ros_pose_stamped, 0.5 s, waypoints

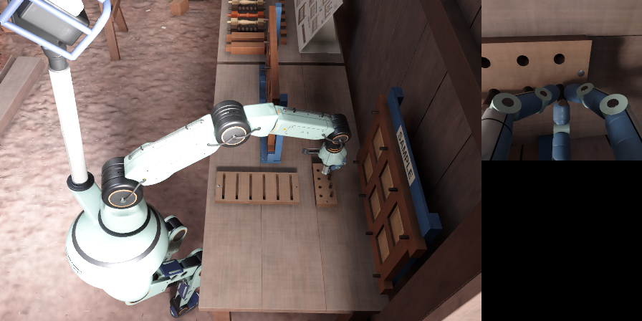R 602 -281 47, 15 5 -99, 93 33 16, 8, tips 0 -11 147, 10 6 148, -11 6 147. Base. Camera -199 -757 1289, 37 46 -81, 77 -63 0
pose: {position: {x: 0.6021, y: -0.2815, z: 0.0474}, orientation: {x: 0.574, y: 0.815, z: 0.062, w: 0.048}}
gripper: {position: 0.0077}
thumb: {thumb_x: 0.0000, thumb_y: -0.0114, thumb_z: 0.1472}
index: {index_x: 0.0099, index_y: 0.0059, index_z: 0.1476}
middle: {middle_x: -0.0110, middle_y: 0.0063, middle_z: 0.1470}
base: {forward: 0.0000, left: 0.0000, turn_left: 0.000}

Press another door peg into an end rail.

pose: {position: {x: 0.6022, y: -0.2815, z: 0.0473}, orientation: {x: 0.574, y: 0.815, z: 0.062, w: 0.048}}
gripper: {position: 0.0102}
thumb: {thumb_x: 0.0000, thumb_y: 0.0078, thumb_z: 0.1351}
index: {index_x: -0.0145, index_y: -0.0085, index_z: 0.1285}
middle: {middle_x: 0.0135, middle_y: -0.0080, middle_z: 0.1291}
